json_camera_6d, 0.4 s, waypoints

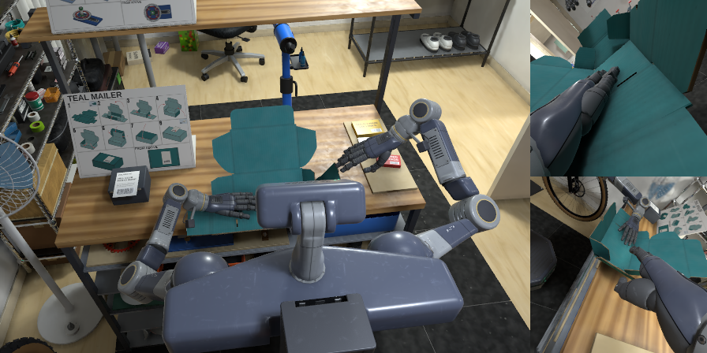R 329 -15 1259, 2 71 70, -100 4 -1, 63, tips 20 72 107, 27 144 97, 3 156 99, -18 145 97, -39 125 83. L -94 152 1420, 43 59 68, -89 40 22, 30, tips 56 -104 74, 27 -143 97, 4 -153 102, -18 -145 97, -40 -125 83. Base. Camera 1926, -2 -71 -71
{"right": {"position": [0.329, -0.015, 1.259], "rotation": [0.038, 0.703, -0.710, -0.999, 0.042, -0.013], "gripper": 0.063, "thumb": [0.020, 0.072, 0.107], "index": [0.027, 0.144, 0.097], "middle": [0.003, 0.156, 0.099], "ring": [-0.018, 0.145, 0.097], "little": [-0.039, 0.125, 0.083]}, "left": {"position": [-0.094, 0.152, 1.420], "rotation": [0.143, 0.702, -0.698, -0.893, 0.396, 0.215], "gripper": 0.030, "thumb": [0.056, -0.104, 0.074], "index": [0.027, -0.143, 0.097], "middle": [0.004, -0.153, 0.102], "ring": [-0.018, -0.145, 0.097], "little": [-0.040, -0.125, 0.083]}, "base": [0.000, 0.000, 0.000]}

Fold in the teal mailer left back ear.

{"right": {"position": [0.320, -0.015, 1.261], "rotation": [0.037, 0.701, -0.712, -0.999, 0.044, -0.009], "gripper": 0.056, "thumb": [0.019, 0.039, 0.120], "index": [0.023, 0.108, 0.119], "middle": [0.004, 0.110, 0.123], "ring": [-0.014, 0.103, 0.119], "little": [-0.032, 0.100, 0.102]}, "left": {"position": [-0.097, 0.154, 1.422], "rotation": [0.143, 0.693, -0.706, -0.917, 0.361, 0.168], "gripper": 0.020, "thumb": [0.056, -0.104, 0.075], "index": [0.027, -0.137, 0.104], "middle": [0.004, -0.140, 0.114], "ring": [-0.018, -0.140, 0.102], "little": [-0.040, -0.124, 0.084]}, "base": [0.000, 0.000, 0.000]}
